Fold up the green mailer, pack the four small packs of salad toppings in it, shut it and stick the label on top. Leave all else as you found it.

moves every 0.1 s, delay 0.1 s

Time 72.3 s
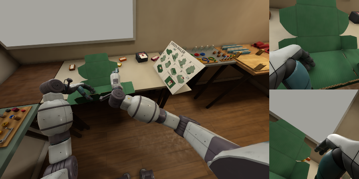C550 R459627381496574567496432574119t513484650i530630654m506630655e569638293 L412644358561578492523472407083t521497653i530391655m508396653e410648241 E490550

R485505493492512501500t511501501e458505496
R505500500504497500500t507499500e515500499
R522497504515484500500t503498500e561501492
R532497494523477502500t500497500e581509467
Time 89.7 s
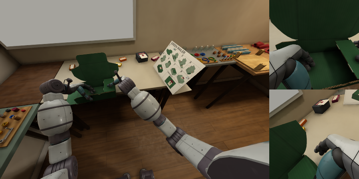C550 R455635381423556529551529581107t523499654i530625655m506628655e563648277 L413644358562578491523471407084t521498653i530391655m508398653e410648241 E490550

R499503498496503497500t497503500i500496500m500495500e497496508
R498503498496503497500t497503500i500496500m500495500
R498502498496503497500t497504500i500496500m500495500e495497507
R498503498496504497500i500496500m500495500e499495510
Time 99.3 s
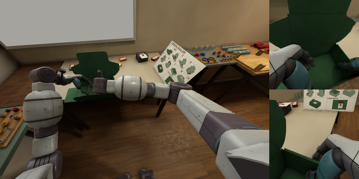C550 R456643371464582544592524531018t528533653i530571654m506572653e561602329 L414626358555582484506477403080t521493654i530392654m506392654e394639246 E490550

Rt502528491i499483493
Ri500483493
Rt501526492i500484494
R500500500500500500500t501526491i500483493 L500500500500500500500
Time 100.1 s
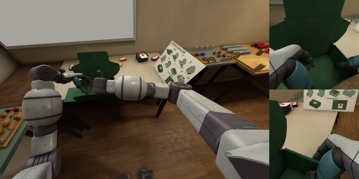C550 R456643371464582544592524531017t527534653i529572654m506572653e561602329 L414624359552584483499480402080t521493654i530392654m506392654e392638248 E490550

R500501500 L502489513514529510500
Rt501527491i501482493 L502491514515530510500
L503492513515530510500e490484518
Rt501526491i500483493 L503492512514530511500e492485519
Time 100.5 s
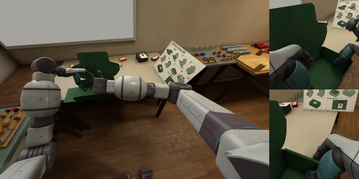C550 R456643371464582544592524531017t527534653i530571654m506572653e561602329 L415621364531594483460497409081t521493654i530392654m506392654e386631255 E490550

L503492512514530511500
Rt501527491i499482493 L502493512515531510500
L501493512515531510500
L501493511514530511500
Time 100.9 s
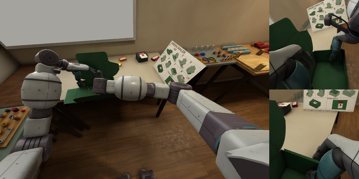C550 R456643371464582544592524531017t526535653i529572654m506573653e561602329 L415617370510599496423505436081t521493654i530392654m506392654e382624262 E490550

L502493511514530511500
L502493510514529510500
L501495507510520507500
hold
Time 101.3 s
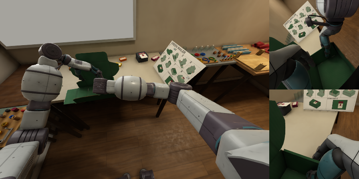C550 R456643371464582544592524531017t526535653i529572654m506573653e561602329 L415614375496599515403501474081t521493654i530392654m506392654e379616269 E490550

hold
hold
hold
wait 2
L500500499
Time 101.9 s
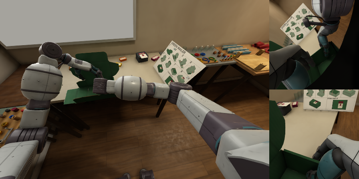C550 R456643371464582544592524531017t526535653i529572654m506573653e561602329 L415614375496598517403500477081t521493654i530392654m506392654e378615269 E490550

R501499499
L500500499
R500500500
hold
L505501502500501500500
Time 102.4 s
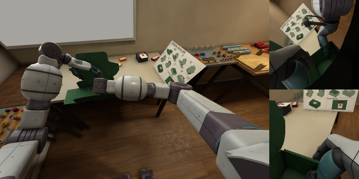C550 R456643371464582544592524531017t526535653i529572654m506573653e561602329 L415614375496598517403500477081t521493654i530392654m506392654e378616269 E490550

L517504506e512504508
L528506510
L533507512
L532506513
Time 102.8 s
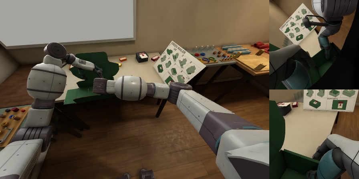C550 R456643371464582544592524531017t526535653i529572654m506573653e561603329 L421616377496598517403500478081t521493654i530392654m506392654e382617272 E490550

L532507512500501500500
L529508511
L523511508
L515513506
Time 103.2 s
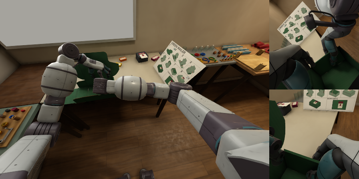C550 R456643371464582544592524531017t526535653i529572654m506573653e561602329 L435619382496599517402500478081t521493654i530392654m506392654e389618277 E490550

L507514502
L502513500
L499511500
L499509500
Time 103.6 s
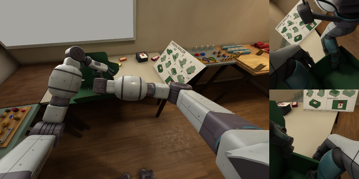C550 R456643371464582544592524531017t526535653i529572654m506573653e561602329 L439624384496599517402500478081t521493654i530392654m506392654e392620277 E490550

L500508500
L500507500
Rt500527491i500482492 L500504500
hold
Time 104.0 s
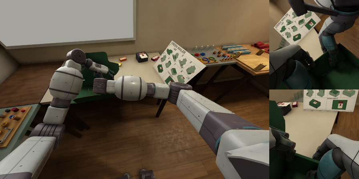C550 R456643371464582544592524531017t526535653i529572654m506573653e561602329 L438628384496598517402500478081t521493654i530392654m506392654e392621276 E490550

Rt500525491i500483493
Rt500522493i500485494m500495499
Rt500518495i500488496m500497500 L500498500
Rm500497499 L501492500
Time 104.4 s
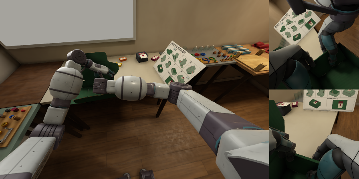C550 R456643371464582544592524531017t525534653i530571654m506573654e561603329 L438628384496598517402500478080t521493654i530392654m506392654e392621276 E490550

Rm500496498 L503490501
Rt501520494i499487495m500495498 L504496501
Rt502523493i499485494m500494498 L503504501
Rt502526491i500483493m500493497 L501509500
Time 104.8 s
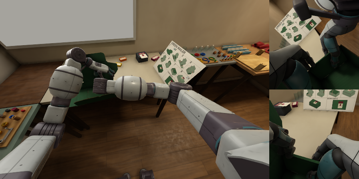C550 R456643371464582544592524531018t524534653i530571654m506574654e561603329 L439625384496598517402500478080t521493654i530392654m506392654e392620277 E490550

Rt502521493i500486494m500495498 L500508500
Rt501519494i500487495m500496499 L500506499
Rt502522493i499485494m500495498
Rt502525492i500483493m500494498 Li502500501
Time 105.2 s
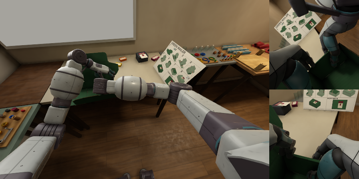C550 R456644371464583543592524531017t524535652i530571654m506573653e561603328 L440628385497598517402500478081t521493654i529392654m506392654e392621276 E490550

Rt503526491i500482493
Rt503529490i499480492m501490497 L501503499
Rt503529490i498479492 L501505499
L500507499i502500500
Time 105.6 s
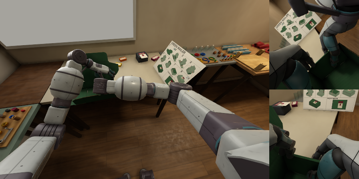C550 R456644371464583543592524531015t524536652i530570654m506572653e561603328 L440628385497598517402501478081t521493654i529392655m506392654e392621276 E490550

Rt503528491i501480492m500492497 L499509499
L499510499
Rt503524492i501482492m500493497 L500512499i502503500
Rt503527491i499480492m501492497 L500513500
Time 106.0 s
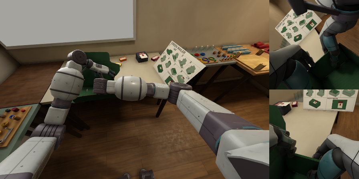C550 R456644371464582544592524531014t524536653i530570655m505571654e561603329 L440628385498598518402502478082t521493654i529390654m506392654e392622276 E490550

Rt503529490i499478491 Li502504501
Rm501491496 Li502505501
Rt503528490 Li502506501
Li502507501
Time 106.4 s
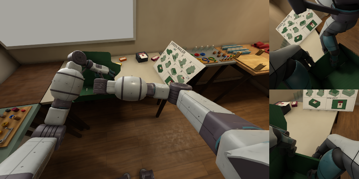C550 R456644371464582544592524531014t525537652i531571655m506572655e561603329 L440629385500598518402504478082t521493654i529388654m506392654e393622276 E490550

L499512500i502508501
L498513500e503502499
L498515500i502508501
L498517500i502509501
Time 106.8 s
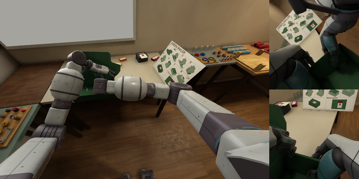C550 R456644371464582544592524531014t525537653i531570655m506571655e561603329 L440629385500598518403504478082t521493654i530389654m506392654e393623275 E490550

L498518500i502510501
L498520500
L498520500i503511501
L498520500i503512501
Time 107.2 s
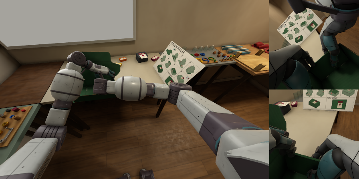C550 R456644371464582544592524531014t525537653i532571655m506571655e561603329 L440629385502598519403506478082t521493654i529389654m506392654e394624275 E490550

L498520500
Rt504528490i497477490 Li503513501
Li503514501
hold
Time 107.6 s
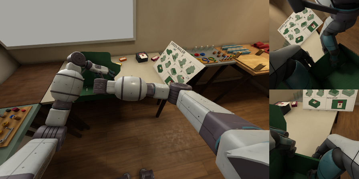C550 R456644371464582544592524531014t525537653i529571655m506572655e561603329 L440629385503598519403507478082t521493654i529389654m506392654e394624275 E490550

Li503515501
hold
Li503516501
Li503517501
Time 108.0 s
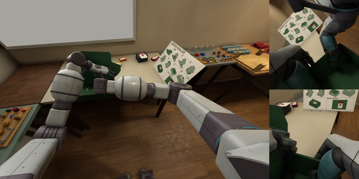C550 R456644372464582544592524531013t523537652i525571654m506571654e561603329 L440629385503598519403507478082t521493654i530389654m506392654e394624275 E490550

hold
Li503518501
hold
Li503518501
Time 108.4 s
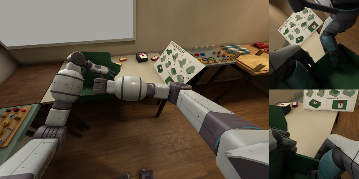C550 R456644372464582544592524531013t523537652i525570654m506571654e561603329 L440629385503598519403507478082t521493654i530390654m506392654e394624275 E490550

hold
hold
Rt506525491i504481492m500493497
Rt506520494i505484494m500495498
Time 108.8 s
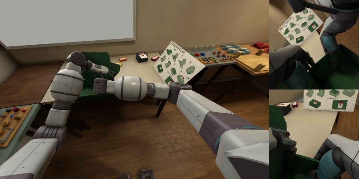C550 R456644372464582544592524531013t523537653i525570654m506571654e561603329 L440629385503598519403507478080t521493654i530392655m506392654e394624275 E490550

Rt505516495i504487495m500496498
Rt504514496i501489496m500497499 Li502515500
Rt503513497i499491497 Li502513500
Rt503512497m500498499 Li502510500
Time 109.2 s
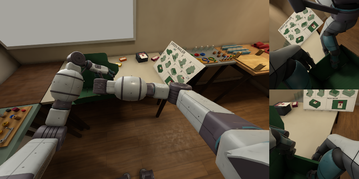C550 R456644371464582544592524531015t525535653i530569654m506571654e560603329 L440629385503598519403507478078t521493654i530397655m506392654e394624275 E490550

Rt503512497i500493497 Li502506501
Rt503512497 Li502505501
Rt503511497i500494498 Li502503501
Ri500495498 Li503502501
Rt499494500i500499500m500499500 Li503501501
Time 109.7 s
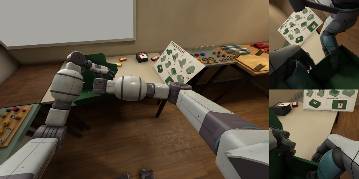C550 R456643371464582544592524531016t525534653i530569654m505571654e561603330 L440629385502598519403507478077t521493654i530399655m506392654e394624275 E490550

Rt499493500m500499500 Li503500501
R501501502t499492500i500499500m500500499 Li503499501
Rt499492500m500500499 Li503498501
Rt499493500 Li503497500
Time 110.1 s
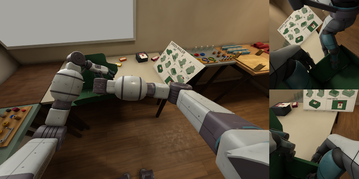C550 R456643372463582544592524531024t524525653i530569654m505571654e561603330 L439629385502598519403506478078t521493654i530397655m506392654e393624275 E490550

Rt500497500
Rt501504500i500499499
Rt501507500i500498499m500500501
Rt501508500
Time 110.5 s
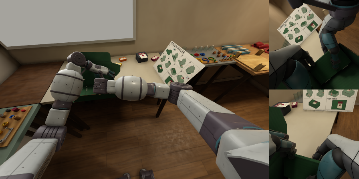C550 R456643371464582544592524531031t524520653i530571655m505572654e561603329 L439630385502598519403506478083t521493654i530387654m506392654e393624275 E490550

Rt501509499 Li503509502
Rt501509499 Li503511502
Li503513502
Rt500503499i500496499 Li503516501
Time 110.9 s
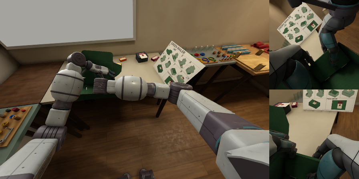C550 R456643371464582544592524531024t525529653i530573655m505573655e561603329 L440630385502598519403506478085t521493654i530384654m506392654e393624275 E490550

Li503517501
Rt496503500m501497499 Li502518501
Rt498516497i499489496m501494497 Li502517501
Rt500528493i499482493m501490496 L497519500i502516501
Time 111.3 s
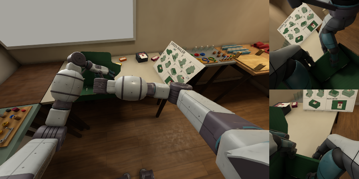C550 R456643371464582544592524531023t524529653i530573655m506573655e561603329 L440630385502598519403506478082t521493654i530389654m506392654e393624275 E490550

Rm500491496
Rt502519495i500487495m500492497
Rt503523493i500486495m500492497 L498520500i503506501
Rt504526491i499485494m501491496 Li503504501
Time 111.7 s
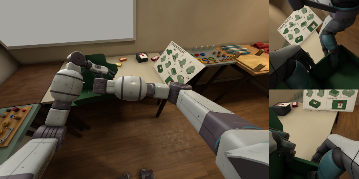C550 R456643371464582544592524531012t522535653i530567653m506569654e561603330 L439629385502598519403506478077t521493654i530398655m506392654e393624275 E490550

Rt505530490i499483493m501490496 Li503503501
L497521500i503502501
Li503501501
Li503501501
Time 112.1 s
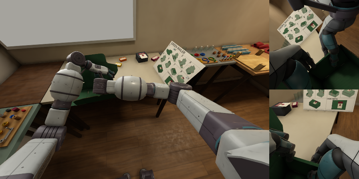C550 R456643371464582544592524531012t522535653i531566654m506569654e561603330 L439629385502598519403506478078t521492654i530397655m506392654e393624275 E490550

Li503501501
Li503500501
Rt505528490i498484493m500491496
Rt505521493i498488495m500493497 Li503500500
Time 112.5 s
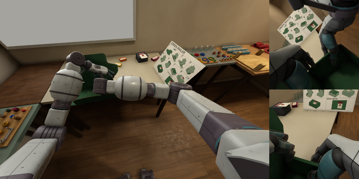C550 R456643371464582544592524531011t523536653i531567654m506569654e561603330 L439629385502598519403506478079t521492654i530394655m506392654e393624275 E490550

Rt505520494i498489495m500494497 L500520501
Rt505523493i499486494m501492496 L500518500498500506500
Rt506525492i499483493m501491496 L500515500i502504501
Rt506528490i500481492m501490495 L499513500499501505500
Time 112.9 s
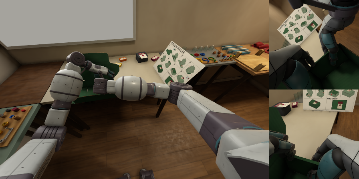C550 R456643371464582544592524531012t523537652i529568654m506569654e561603329 L439629385502598519403506478081t521492654i530390654m506392654e393624275 E490550

L499511499
Rm500490495 L500509499499500504500i502505501
L500508499
hold
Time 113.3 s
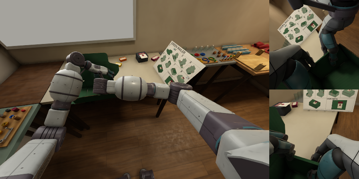C550 R456643371464582544592524531011t524537652i532567654m506569654e561603329 L439629384502598519403507478081t521492654i530392655m506392654e393624274 E490550

hold
hold
L500508500
Rt507529490 L500508500499501502500
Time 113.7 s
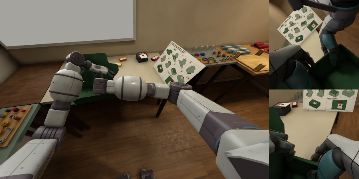C550 R456643371464582544592524531011t524536653i532567654m506569654e561603329 L439629384501598519403506477080t521492654i530393655m506392654e393624274 E490550

L500507499
Li502502500
L500506499499500502500i502501500
hold
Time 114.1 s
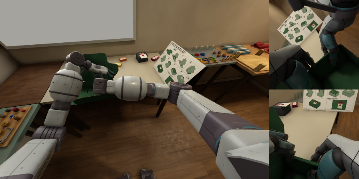C550 R456643371464582544592524531010t524537653i532566654m506568654e561603329 L439629384502598519403506478080t521492654i530394655m506392654e393624274 E490550

Li501500500
Li501499500
hold
hold
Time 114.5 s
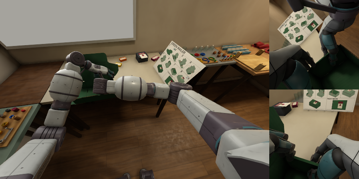C550 R456643371464582544592524531008t524539652i532566654m506568654e561603329 L439629384501598519403506477080t521492654i531393655m506392654e393624274 E490550

L501508499i501500500
Rt507526490 L501510499
R499502502 L500512500i500499500
R499503502 L500514500
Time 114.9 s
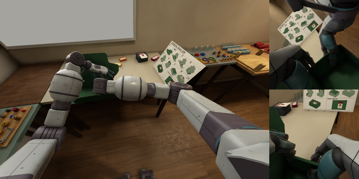C550 R456643371464582544592524531007t525539652i532566654m506568654e561603329 L439629384502598519403506477080t521492654i530392654m506392654e393624274 E490550

L500515500i501500501
R499503502t507525491i497482491 L500517500
L499518501i502503501
R497504502 L499519501
